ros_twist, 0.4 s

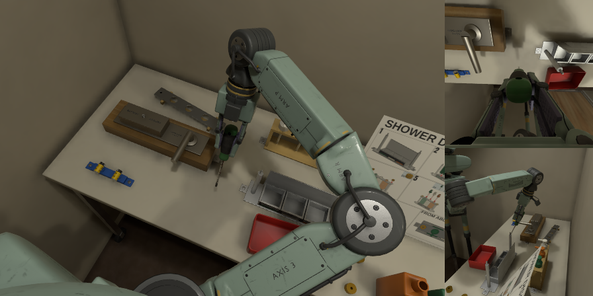R 600 119 198, -32 -7 -94, 21 -98 0, 30. Base. Camera 253 -38 797, 47 23 -85, 54 -84 7

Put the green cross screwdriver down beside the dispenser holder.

twist: {linear: {x: -0.002, y: -0.078, z: -0.119}, angular: {x: -0.04, y: 0.20, z: -0.05}}
gripper: {position: 0.021}
cmd_vel: {linear: {x: 0.000, y: 0.000}, angular: {z: 0.000}}
